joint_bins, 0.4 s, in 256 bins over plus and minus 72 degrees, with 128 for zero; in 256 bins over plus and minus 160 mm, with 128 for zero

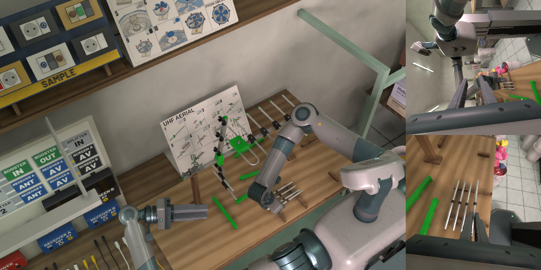R joints 90 -4 -120 107 91 -89 18, 418 -28 58, 1 -50 -87, -100 -4 1, 7. L joints 30 57 -9 95 150 -107 -153, 422 338 363, -43 -89 -14, 0 15 -99, 34. Torso joints 754. Base. Camera -243 660 1666, 57 -30 -77, -53 -85 -6

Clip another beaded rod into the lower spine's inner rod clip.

135 122 131 133 127 126 110 0 128 128 128 128 128 128 128 69 126 128 128 128
